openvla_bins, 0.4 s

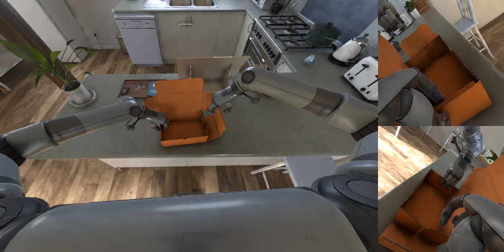R 146 -70 634, 1 53 85, -100 3 -1, 28, tips 17 14 111, 26 72 109, 6 45 70, -13 40 64. L -149 17 689, 0 54 84, -99 14 -8, 3, tips 17 -36 123, 24 -55 125, 6 -56 124, -13 -57 121. Base. Head -4 57. Camera 650, 0 -54 -84

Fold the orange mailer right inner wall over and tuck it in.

179 126 120 127 88 152 77 128 132 124 128 128 128 128 128 129 128 128 129 128 128 128 128 128 128 0 128 128 128 128 129 127 128 128 128 128 128 128 128 128 128 128 128
